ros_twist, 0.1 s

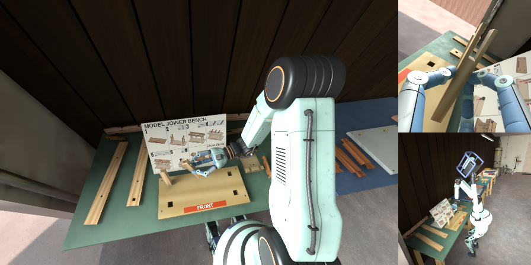R 288 180 161, -12 97 -22, 99 11 -8, 13, tips 0 -22 146, 6 10 141, -4 10 142. Base. Head -10 52. Camera 47 197 709, 61 -11 -79, -17 -99 0

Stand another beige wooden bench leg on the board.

twist: {linear: {x: -0.148, y: 0.192, z: 0.004}, angular: {x: 0.50, y: -0.01, z: -0.04}}
gripper: {position: 0.012}
thumb: {thumb_x: 0.000, thumb_y: 0.000, thumb_z: 0.000}
index: {index_x: 0.000, index_y: 0.000, index_z: 0.000}
middle: {middle_x: 0.000, middle_y: 0.000, middle_z: 0.000}
cmd_vel: {linear: {x: 0.000, y: 0.000}, angular: {z: 0.00}}
head: {pan: 0.00, tilt: 0.00}
